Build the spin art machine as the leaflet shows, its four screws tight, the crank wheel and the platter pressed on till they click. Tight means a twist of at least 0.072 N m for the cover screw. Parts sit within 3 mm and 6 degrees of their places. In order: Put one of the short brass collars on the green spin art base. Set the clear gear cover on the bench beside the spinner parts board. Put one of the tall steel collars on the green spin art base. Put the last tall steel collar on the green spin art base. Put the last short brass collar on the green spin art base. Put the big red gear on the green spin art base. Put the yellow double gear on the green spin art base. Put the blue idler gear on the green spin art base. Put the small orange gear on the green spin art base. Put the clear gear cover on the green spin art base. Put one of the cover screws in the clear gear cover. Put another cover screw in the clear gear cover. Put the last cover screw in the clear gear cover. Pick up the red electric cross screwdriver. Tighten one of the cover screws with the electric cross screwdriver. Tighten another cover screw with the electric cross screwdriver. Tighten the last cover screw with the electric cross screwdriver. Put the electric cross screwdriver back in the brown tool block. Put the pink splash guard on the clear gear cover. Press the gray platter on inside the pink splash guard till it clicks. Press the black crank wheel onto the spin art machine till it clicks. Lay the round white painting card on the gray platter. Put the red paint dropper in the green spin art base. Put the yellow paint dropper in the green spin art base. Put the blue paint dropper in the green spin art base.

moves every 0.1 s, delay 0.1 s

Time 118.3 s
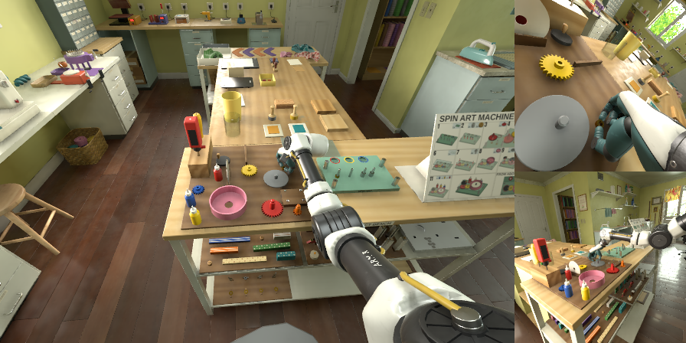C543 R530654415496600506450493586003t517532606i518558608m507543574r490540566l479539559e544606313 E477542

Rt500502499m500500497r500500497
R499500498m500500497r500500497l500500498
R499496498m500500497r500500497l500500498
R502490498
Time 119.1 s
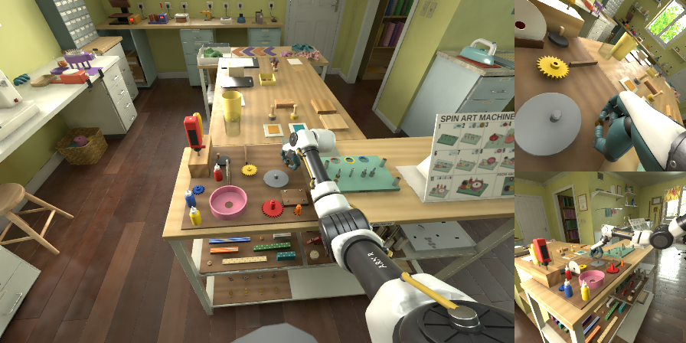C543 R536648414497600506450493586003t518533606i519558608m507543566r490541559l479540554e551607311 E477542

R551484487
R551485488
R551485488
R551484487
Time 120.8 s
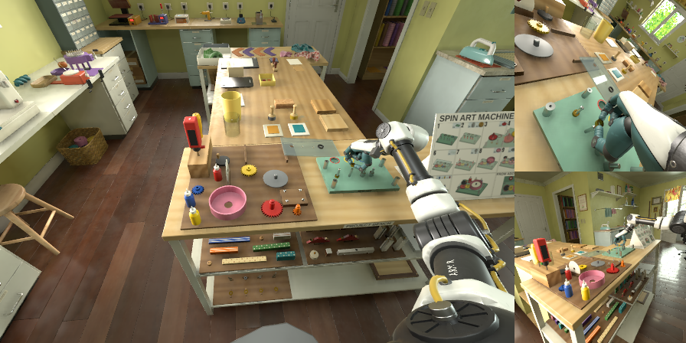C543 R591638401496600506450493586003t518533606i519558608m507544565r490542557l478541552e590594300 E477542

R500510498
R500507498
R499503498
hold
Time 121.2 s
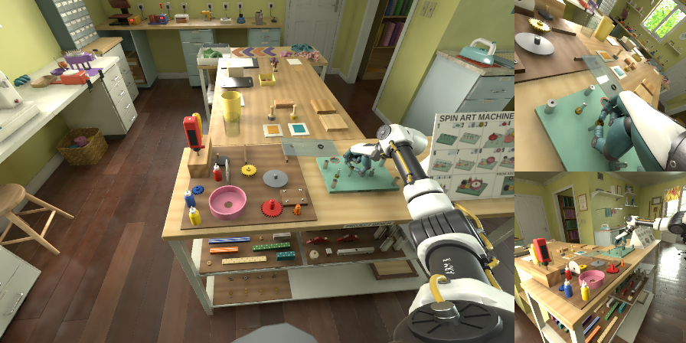C543 R591642401494600504450493586003t518533606i519558608m507544565r490542557l478541552e589595301 E477542

R499498498
hold
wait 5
R498506498
R498513498
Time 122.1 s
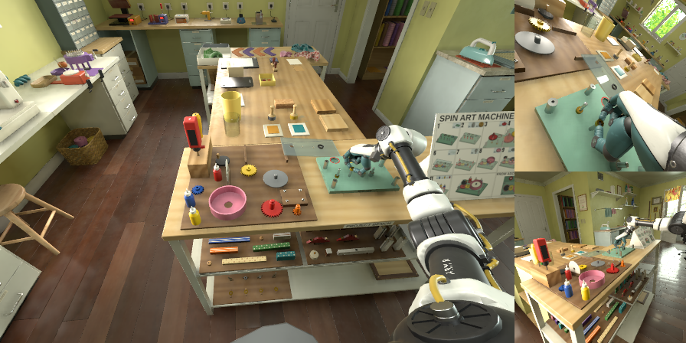C543 R591643401494600504450493586003t518533606i519558608m507544565r490542557l478541552e589595301 E477542

R498516498
R499514498
R499511498
R498507498
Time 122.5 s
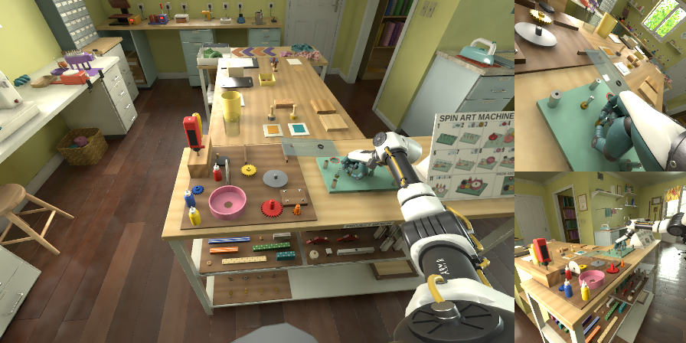C543 R591650401493600504450493586003t517533606i519558608m507544565r490542557l478541552e586597302 E477542

R498502498
hold
R499498498
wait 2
Rt500501500i500497499
Rt501500500i500499500
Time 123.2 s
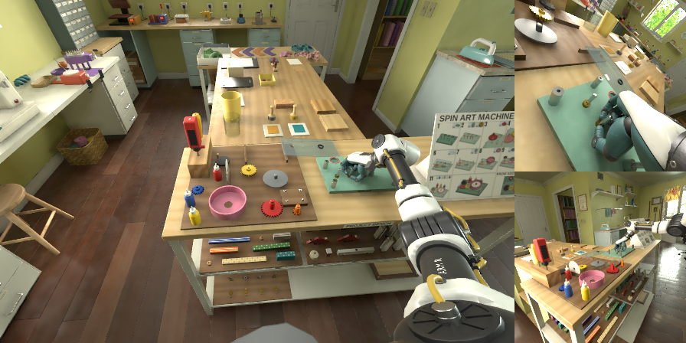C543 R591651401494600504450493586003t517533606i518558608m507544565r490542557l478541552e585597302 E477542

Rt500497501i500502500
Rt500495500i500504499
Rt499491500i499511499m500500502r500500502l500500502
Rt499491500i499509499m500499505r500499504l501498503
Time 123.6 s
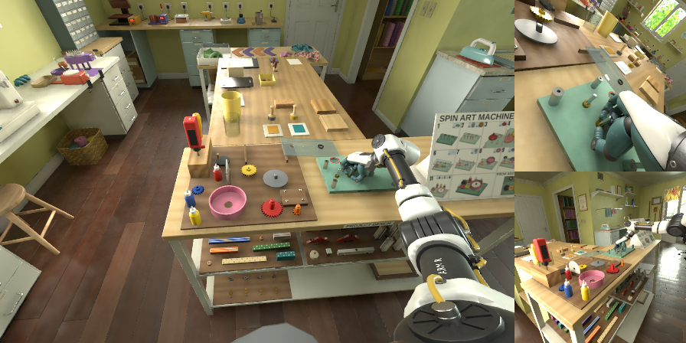C543 R591651401494600504450493586008t517530606i518562608m507544565r490542557l478541552e585597302 E477542

Rt499492501i499505500m500499507l501497503
Rt500495500l501499503
Rm499500504r500500502l500500502
Rr500500502l500500502
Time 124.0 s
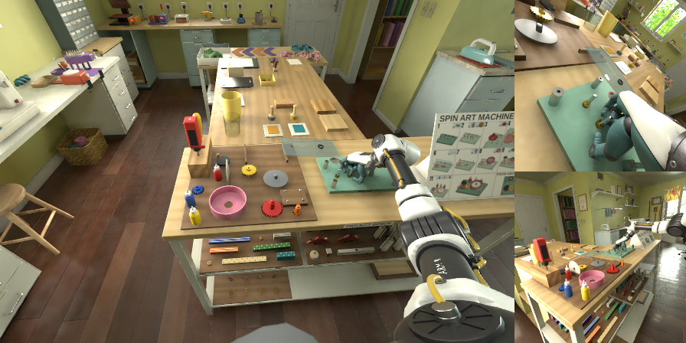C543 R591651401494600504450493586020t516521606i517569608m507543572r490540561l479539556e585597302 E477542

Rt500499501m500500502r500500502l500500502
Rt500500501r500500502
Rr500500502l500500502
R499496498t500501500r500500502
R499484498t501501501r500500502
R499470499t501502501
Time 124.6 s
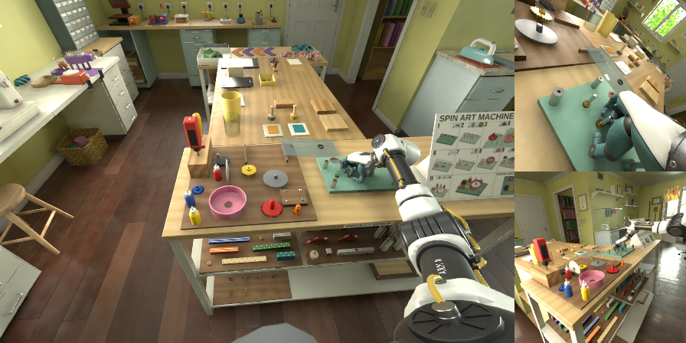C543 R591651401494600504450494586019t517522606i517569608m506543574r490540565l478539559e586597302 E477542

R499462499t500503500
R499463498l501500500
R499476497
R499490498
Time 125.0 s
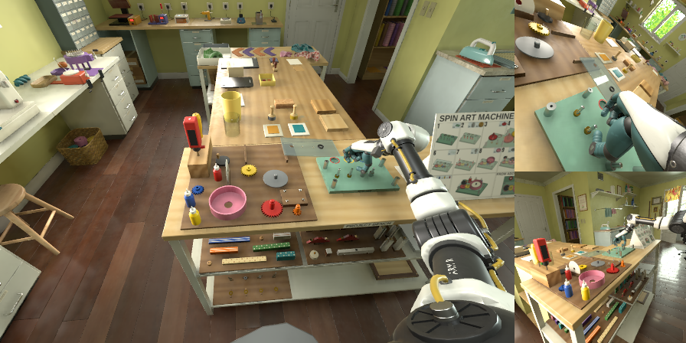C543 R591637401494600504450493586016t517525606i517569608m506543574r490540566l479539559e590594301 E477542

hold
hold
hold
Rt500500501i500501502m500500501
Rt501495508i500508510m499501511
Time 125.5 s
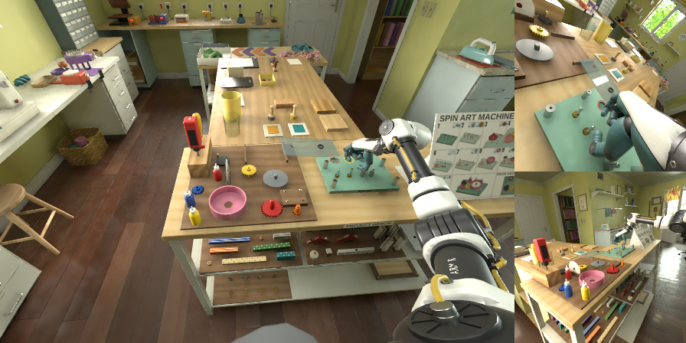C543 R591636401494600504450493586016t517525606i517569608m506543574r490540566l479539559e591593301 E477542

Rt502481517i501522517m498511532
Rt499470515i504531513m499540546
Rt498470507i506522505m501559536
Ri506509500m502543516
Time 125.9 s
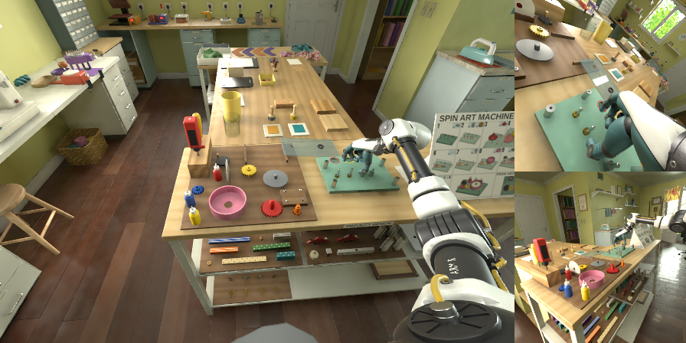C543 R591636401494600504450493586053t518506623i518593626m504556609r490540566l479539559e591593301 E477542

Rt499493499i503505499m501524502
Rt499498500m500510500
hold
R492495494t499511501i500488500m500489499
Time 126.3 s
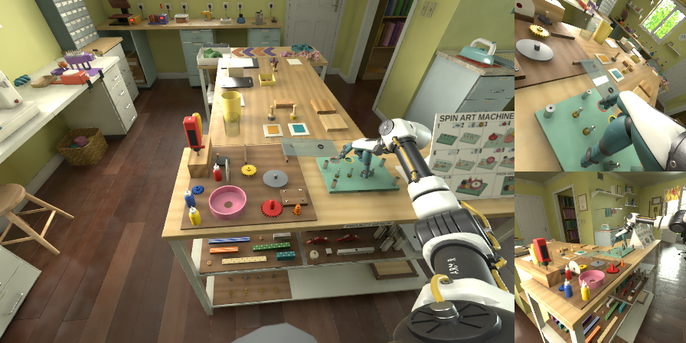C543 R591636401494600504450493586096t516488623i523604625m506603626r490540566l479539559e591593301 E477542

R477490487m500489499
R463489480500500499500t500514501i500489500m500489500
R455493476499500499500t500511500i500489500m500488500
R453497475499500499500t500512500i500487500m500488500
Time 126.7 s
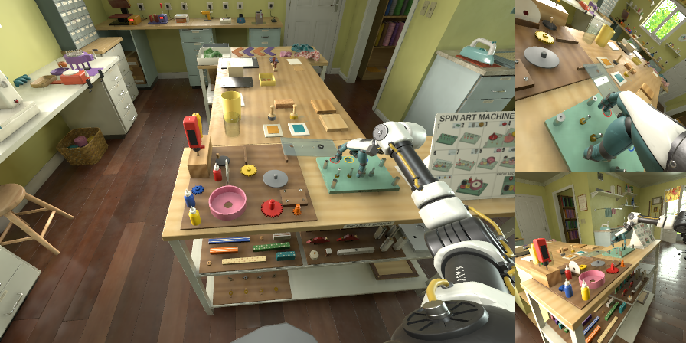C543 R582634397494600504450494586078t515500625i523592625m506594625r490540566l479539559e595594295 E477542

R452498476t500512500i500489500m500488500
R452499477499500499500t500511500i500488500m500488500
R452499477t500510500i500495500m500488500
R453499476499500499500t500508500i500495500m500495500
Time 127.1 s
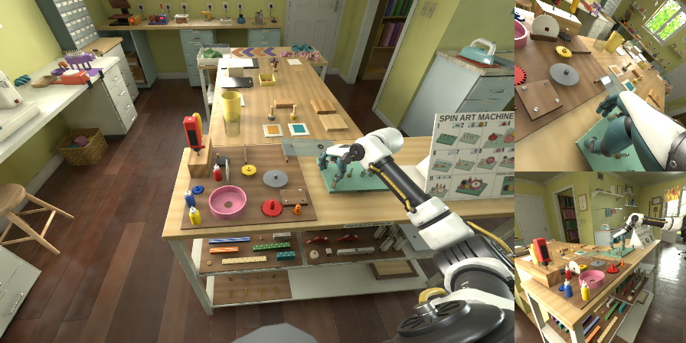C543 R563633387496600503450495587047t515515625i523577626m506578625r490540566l479539559e596599289 E477542

R453498476t500503500i500496500m500497500
R453498477499499499500t500499500i500499500
R453499477499499499500t501506498i500496499m500495499r500500499l500500499
R452499476499500499500t500501500i500499500m501500500r500499500l500500501
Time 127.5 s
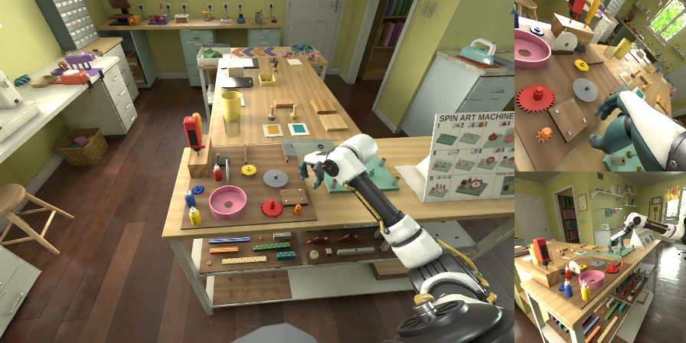C543 R544633378498600502450497586035t515521625i523571625m506571625r490540566l479539559e587611286 E477542

R453499476499500499500t500507499i500497499m500498499r500500499l500500499
R455498478499500499500t501511498i500495499m500496499r500500497l500500498
R459498480499500499500t500499500i500501500m500501500r500501500l501500500
R467499484r500500501l500500501
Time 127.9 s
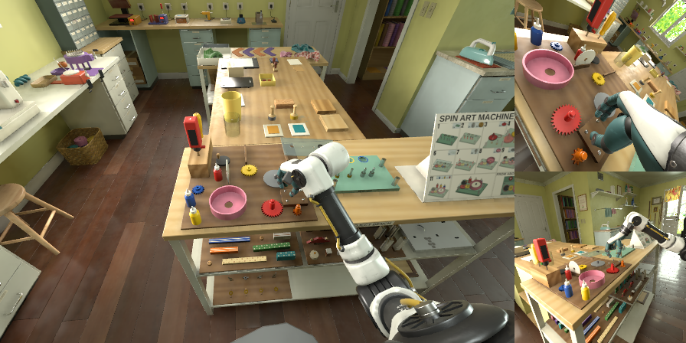C543 R525634368499600501450498587024t515529623i523568624m506568624r490540565l479539558e563626284 E477542

R478502489499499499500m500503501r500500502
R488503493
hold
hold
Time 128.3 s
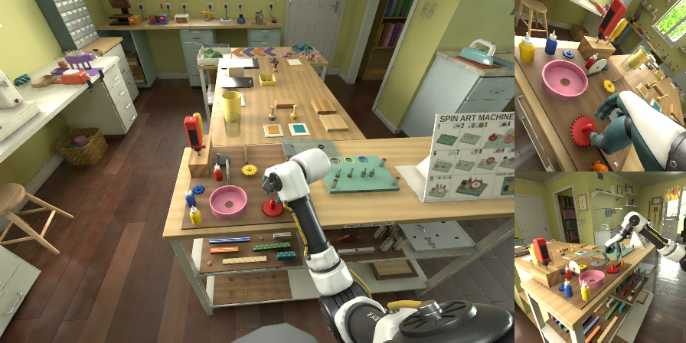C543 R515634364500600500449500586031t515524624i523570625m506570625r490540566l478539559e548631281 E477542

hold
hold
hold
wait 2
R499499500
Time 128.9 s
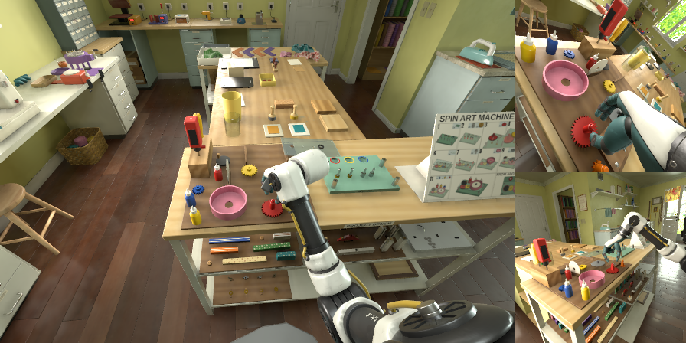C543 R515635364500600500449500586032t515524624i523570625m506570625r490540566l478539559e547631281 E477542

hold
R499499500
hold
hold
R500510499
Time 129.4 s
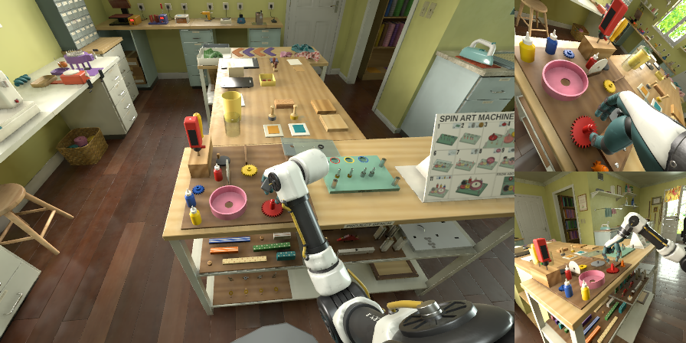C543 R515635364500600500449500586032t515524624i523570625m506570625r490540566l478539559e547631281 E477542

R501521499
R501523498
R500517498
R499508499
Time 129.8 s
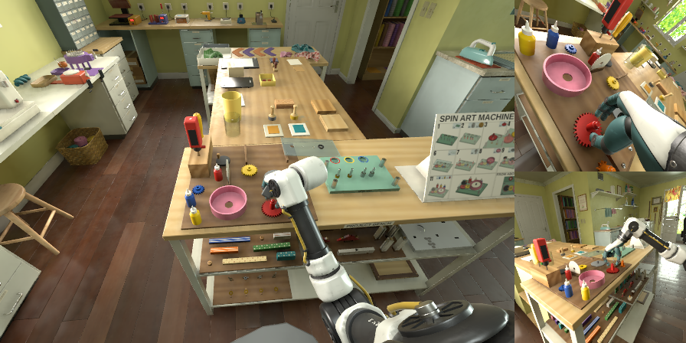C543 R515642364500600500449500586032t515524624i523570625m506570625r490540566l478539559e548632278 E477542

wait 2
R499499499
hold
Rt500505500i500496500m500495500
hold
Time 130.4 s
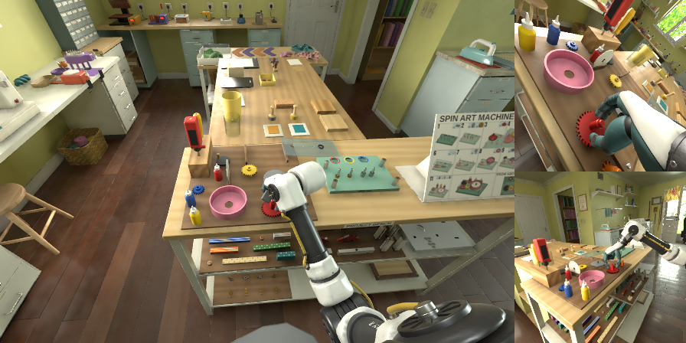C543 R515644364500600500449500586031t515524624i523570625m506570625r490540566l478539559e548632276 E477542

Rm500495500
Rt500503500i500496500m500495500
Rt500503500m500495500
Rt500503500i500496500m500495500
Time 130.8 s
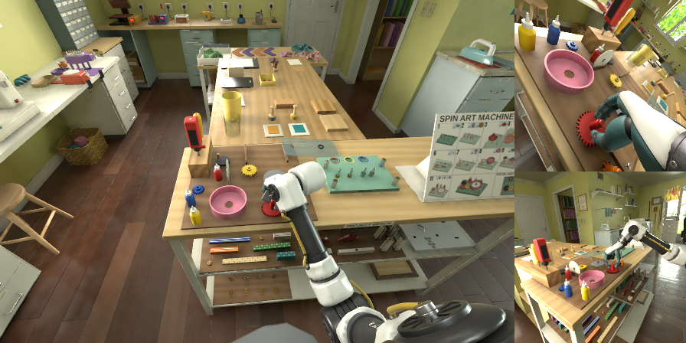C543 R515644364500600500449500586020t515529624i523565625m506563625r490540566l478539559e548632276 E477542

Rt500503500i500496500m500495500
Rt500503500i500496500m500495500
Rt500503500i500496500m500495500
Rt500499500i500496500m500500499
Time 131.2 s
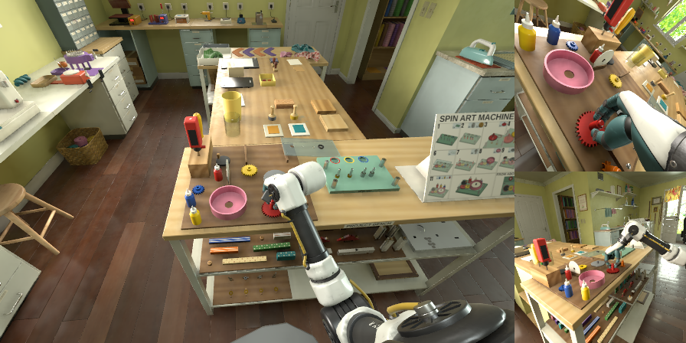C543 R515644364500600500449500586012t515532624i523560625m506558626r490540566l478539559e548632276 E477542

Rt500501500i501500500m500499499
Rt500508498i500498499m500496498r500500499l501500499
Rt501514496i499496498m500493498r500500497l501500497
Rt501510497i499497499m500495498
Rt501510497i499496499m499495498r500500497l501500497
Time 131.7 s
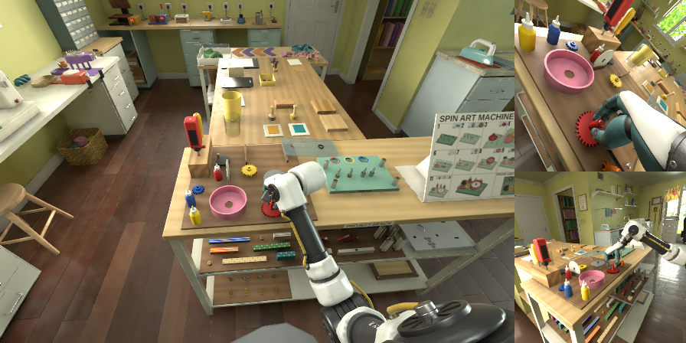C543 R515644364500600500449500586009t516533624i524559625m507556625r490540564l479539557e548632276 E477542

R499497499t500511497m499494498r500500497l501501498
R499493499i499495498l501501498
R501486500i499494498r500500497l500500498
R508474504m500494497l500500498
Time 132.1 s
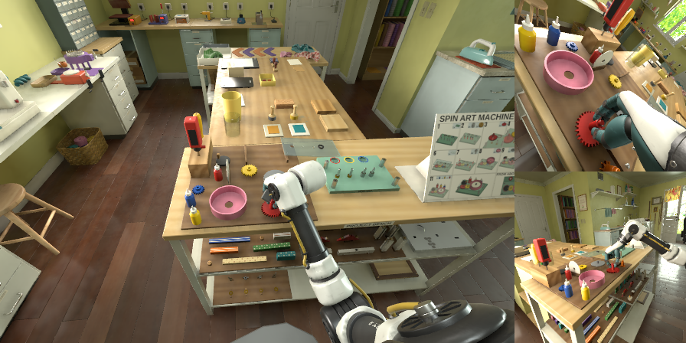C543 R515643364500600500449500586009t516534624i524559625m506556626r490540561l479540555e548632277 E477542

R517466509r500501497l500500498
R530472517t501512496m500493497l500501498
R541482524m500494497r500501498
R547489527r500501498l500501499
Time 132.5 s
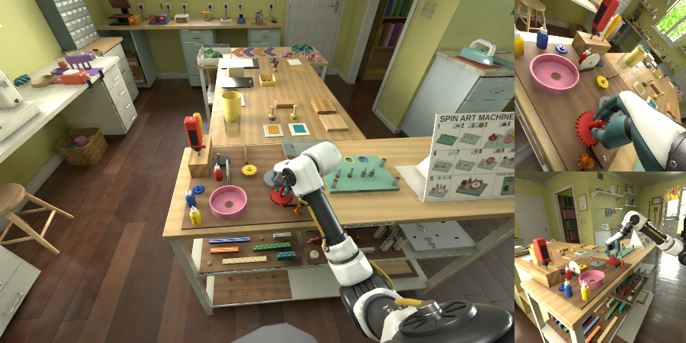C543 R525632369500600500449500586008t516534624i524559625m506556625r490541558l479540552e559627285 E477542

R547490527t500512496l500501499
R546490525t500514496i498493498m500493497r499501499
R546489526t500515495m500492496r499502499
R546489526t500516494i498492497
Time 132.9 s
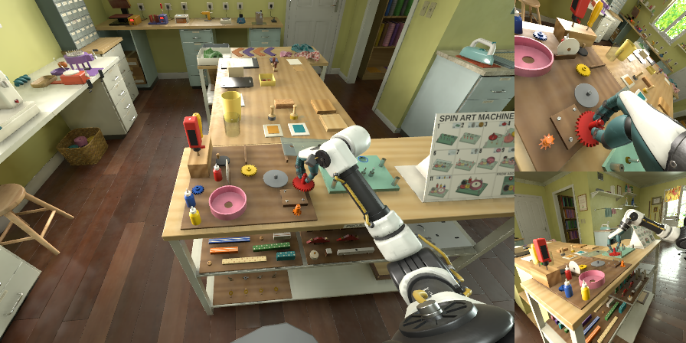C543 R544629380500600499449500586008t516534624i524559625m507556625r490542556l478541551e581613290 E477542

R547490526m499492496
R547490526i499492497
R546490526
R545491526
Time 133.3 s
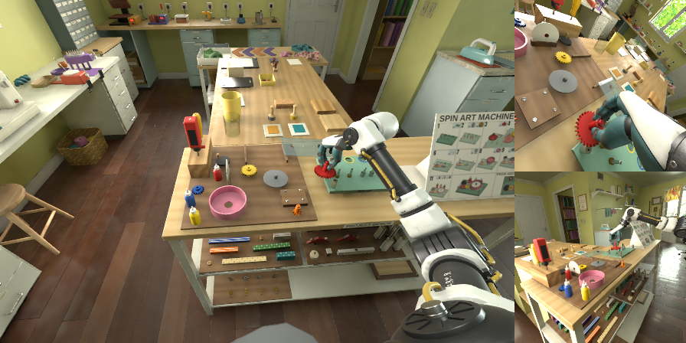C543 R564626392499600499449500586008t516534624i524559625m506556625r490543556l478542551e590600295 E477542

R540495522
R525505514
R509514504
R500512499
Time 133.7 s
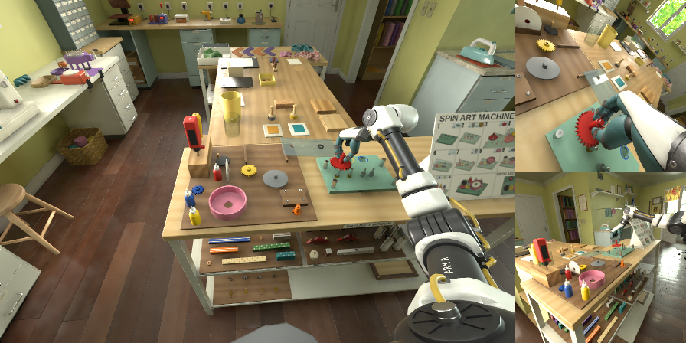C543 R578626400499600499449500586008t516534624i524559625m506556625r490543556l478542551e588595302 E477542

Rt500510497i499494498m500494497
hold
hold
hold
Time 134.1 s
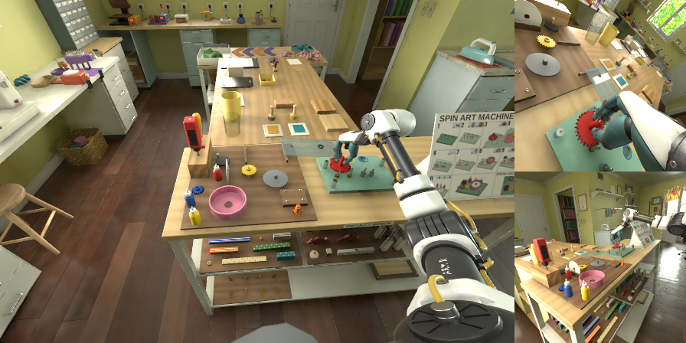C543 R578629400500600500449500586008t516534624i524559625m506556625r490543556l478542551e587596302 E477542

hold
hold
R499497498
hold
R499497498
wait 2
R501503498503500499500
R501508498505500499500
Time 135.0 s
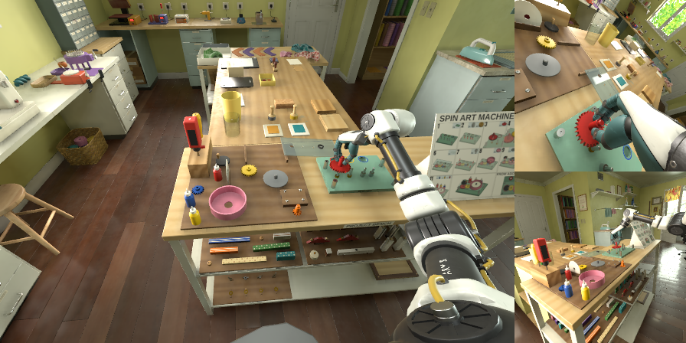C543 R578629399500600500449500586008t516534624i524559625m507556625r490543556l478542551e588596301 E477542

R501510498
R500507498
R499504498
hold
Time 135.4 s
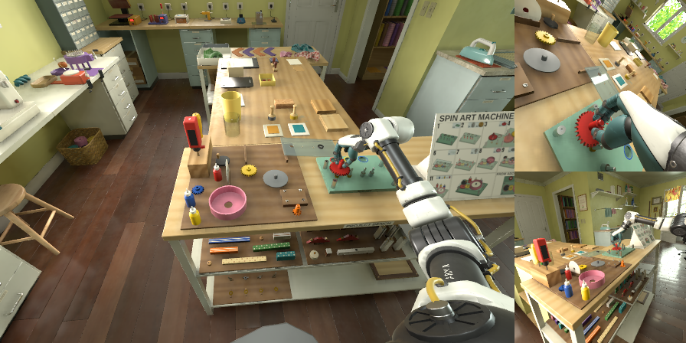C543 R579632400500600504449497586008t516534624i524558625m507556625r490543556l478542551e589598299 E477542

hold
hold
R499506499
R499515499
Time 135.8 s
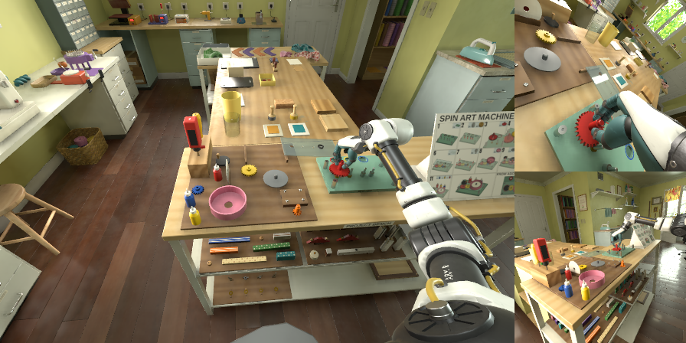C543 R579633399500600504449497586008t516534624i524558625m507556625r490543556l478542551e589598298 E477542

R499516498
R499510498
R499504499t501512497i498494498
hold
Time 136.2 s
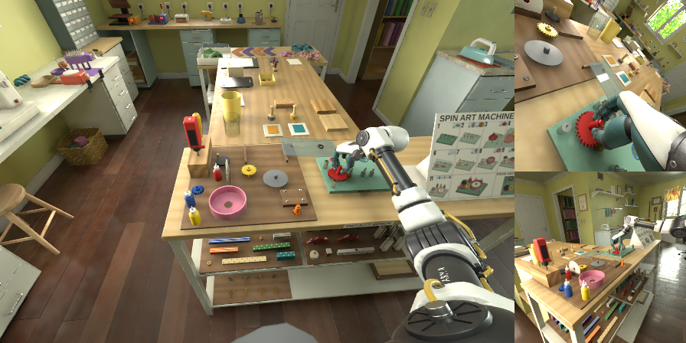C543 R579640399500600504449497586008t515533624i524558625m507556625r490543556l478542551e588600298 E477542

hold
Rt501509497i499496498m500496498
Rt500503499i500498499m500499499
Rt500499500i500501500m500501500
Rt500497500i500503500m500503500
Rt500495500i500505500m500505500
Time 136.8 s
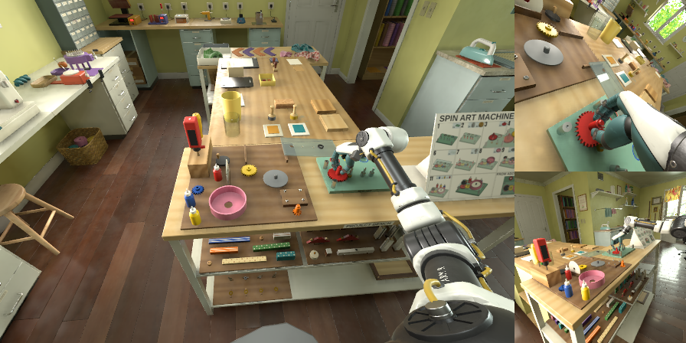C543 R579640400500600504449497586011t516532624i524560625m507557625r490543556l478542551e587600298 E477542

Rt500489500i500512500m500515500r500498504l500499504
Rt500493500i500509501l500499503
Ri500505500m500507500r500498506l501498506
Rl500500503
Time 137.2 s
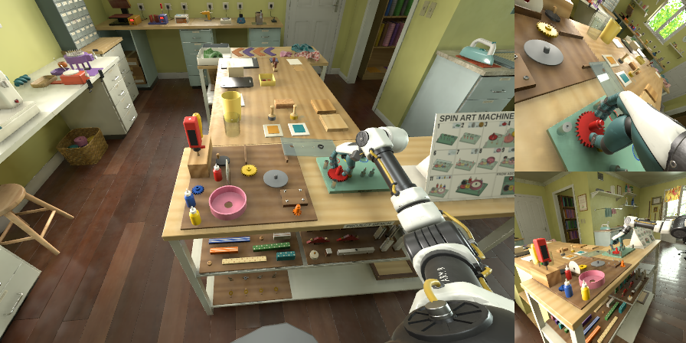C543 R579640400500600504449497586032t516523624i524570625m507571625r490541559l478540554e587600298 E477542

Rr500500504l500500503
Rr500500502l500500502
Rr500500502
Rr500500502
Rl501500501
hold
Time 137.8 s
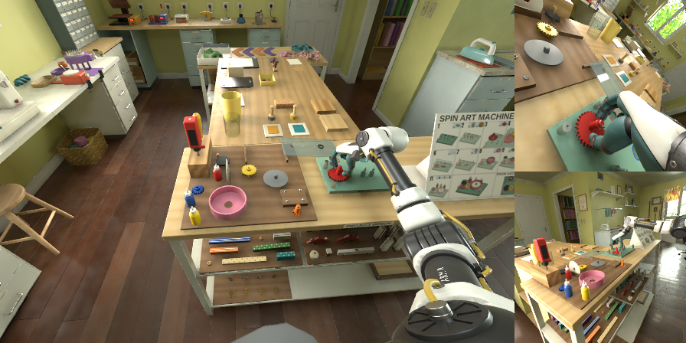C543 R579640400500600504449497586032t516523624i524570625m507571625r490541566l479540559e587600298 E477542

hold
R498478498t499488500i500513500m500512500l500499501
R494461499t499477500i500523500m500523500
R475469501500499500500t500480500i500520500
R454491502499498500500
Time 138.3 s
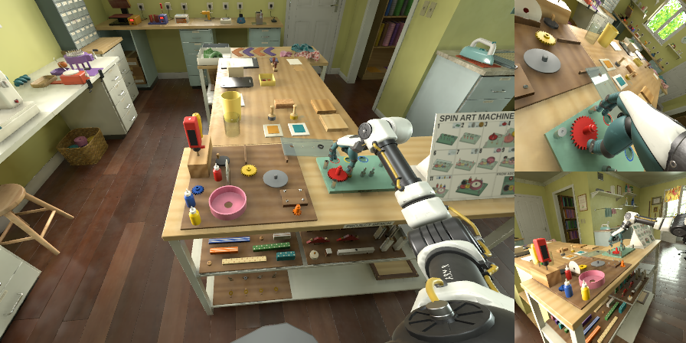C543 R577630400501600504449496586065t515507625i524588625m507587626r490541566l478539560e589598299 E477542

R442504504499497500500
R440506505499497500500
R442506505499497500500
R443505504500497500500
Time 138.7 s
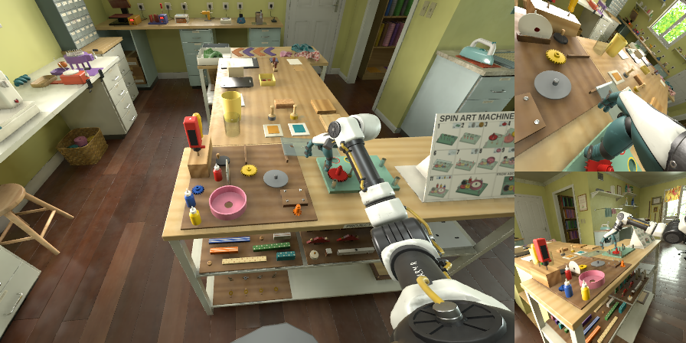C543 R554632402500600503446498584078t515501624i524593625m507593625r490541566l478539560e575605304 E477542

R443505503500497500500
R443505503500497500500
R442505504499497500500
R442505504499497500500
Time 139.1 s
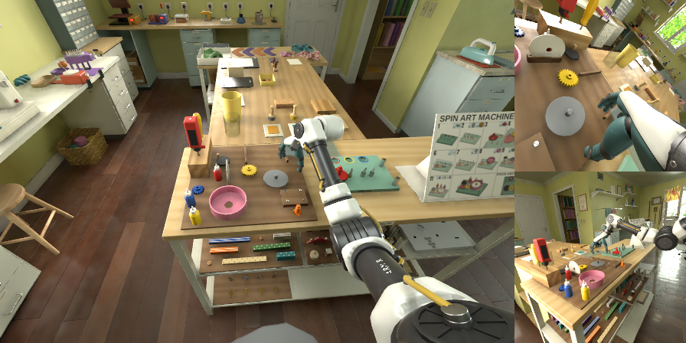C543 R531635404500600502442498582078t515500624i524593625m507593625r490541566l478539560e554610308 E477542

R442505504499497500500
R443505504500497500500
R448504503500497500500
R455503502
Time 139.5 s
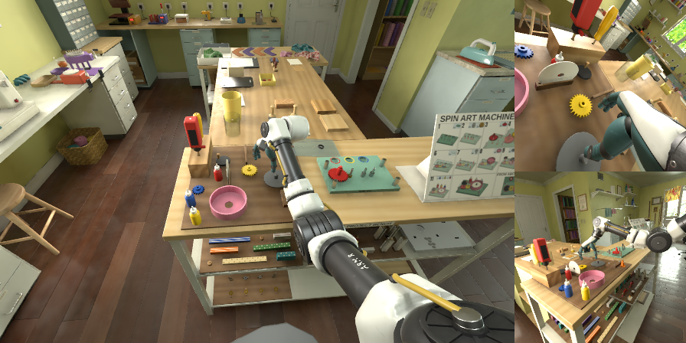C543 R507638407500600500439499579078t515501624i524593625m507593625r490541566l478539560e535608311 E477542

R470502501500499500500
R483500500
R492499500
R494499499
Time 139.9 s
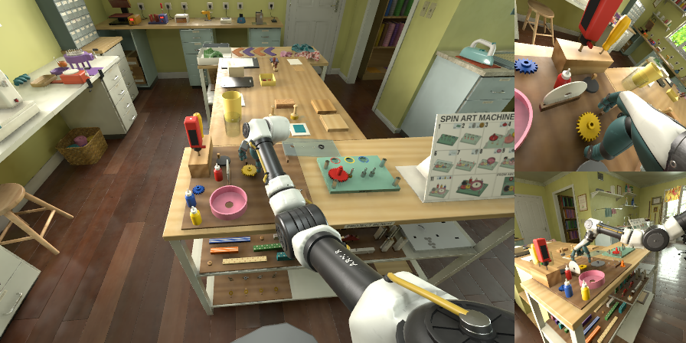C543 R496639408500600500438500578078t515501624i524593625m507593625r490541566l478539560e525604313 E477542

R496499499
hold
hold
hold
R500498498
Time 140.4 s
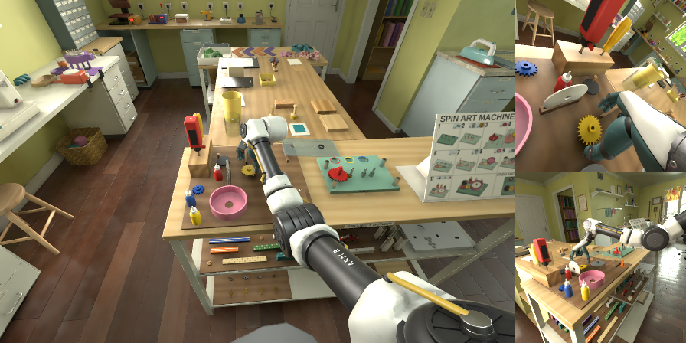C543 R495639408499600500438500578078t515501624i524593625m507593625r490541566l478539560e524604313 E477542

hold
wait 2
R501509498
R502519498
R502521498
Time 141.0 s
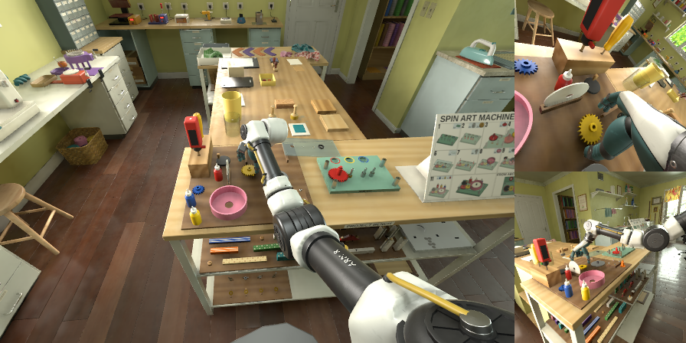C543 R495642408500600500438500578078t515501624i524593625m507593625r490541566l478539560e524604313 E477542

R500514499
R499507499
hold
hold
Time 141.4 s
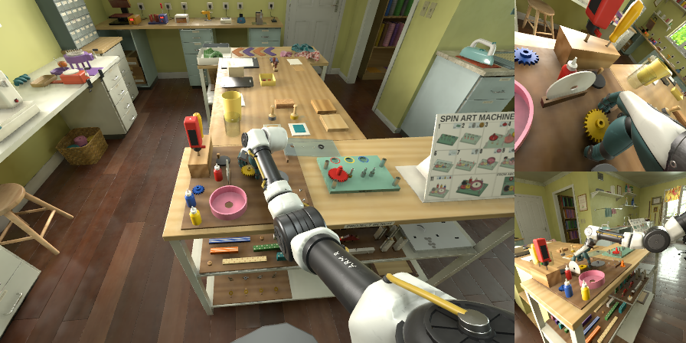C543 R496648408499600500438500578078t515501624i524593625m507593625r490541566l478539560e524605312 E477542

hold
Rt500505500i500494500m500495500
hold
Rt500505500i500494500m500495500
Rt500505500i500494500m500495500
Rt500505500i500494500m500495500
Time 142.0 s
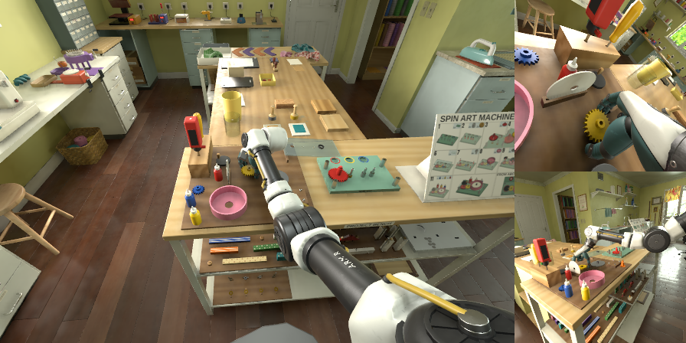C543 R496648408500600500438500578068t515505624i524587625m507589625r490541566l478539560e524605312 E477542

Rt500504500i500494500m500495500
Rt500504500i500495500m500495500
Rt500499500i499500500m500495500
Rt500503500i499499500m500499500
Rt500510500i499496500m500498500r500500498l501501498
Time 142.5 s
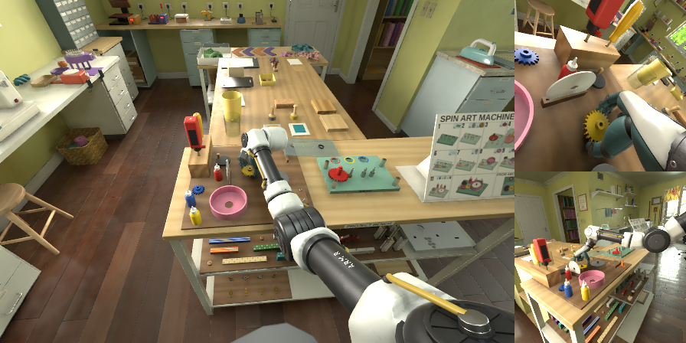C543 R495648408500600500438500578059t515507624i524582625m506582625r490541566l478539560e524605312 E477542

Rt500516499i500493500m500496499r500500497
Rt501516499m500494499l501500497
Ri499491499m500492498r500500497l501500497
R500497498t501515499r500500497
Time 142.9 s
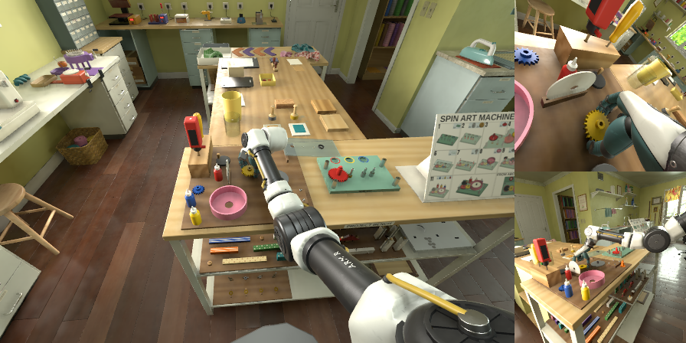C543 R495648408500600500438500578056t515511624i524582626m506582625r490541563l479539557e524605312 E477542

R500492498r500500497l500500498
R502486499m500493499r500500497l500500498
R511475501500501500500
R522469503500503500500r500501497l500501498
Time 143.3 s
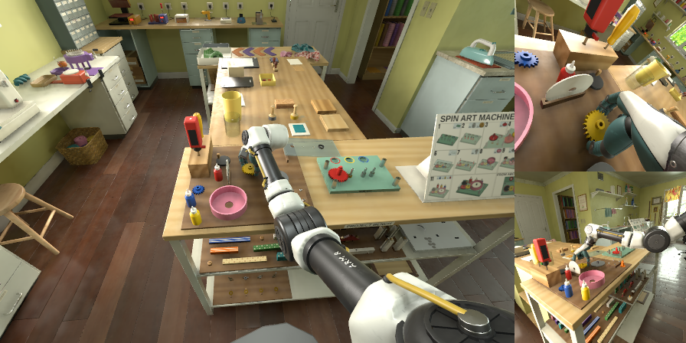C543 R496645408500600500438500578056t515510625i524581625m506581625r490540559l479539554e525605312 E477542

R537474506500505500500
R549485508500506500500
R554491509500507500500r500501499l500501498
R555491509500507500500
